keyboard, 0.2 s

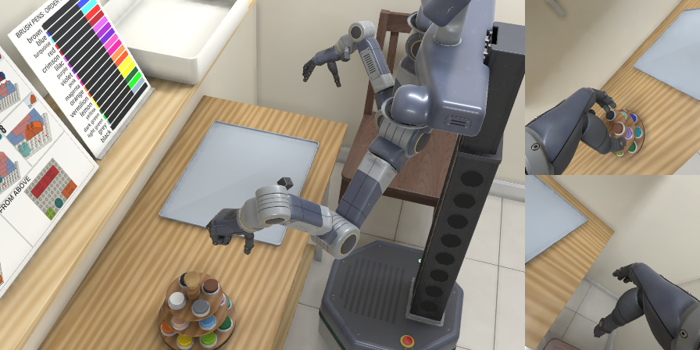R 210 1239 1746, 0 100 0, -95 0 31, 96, tips 15 -12 123, 21 106 124, 4 106 125, -13 107 122, -28 104 102. L -64 1106 910, 0 100 0, 85 0 -53, 60, tips 15 -9 124, 24 -84 125, 6 -84 125, -10 -40 66, -21 -39 59. Base. Camera 1357, 0 70 72, 100 0 0

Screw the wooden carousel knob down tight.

esc
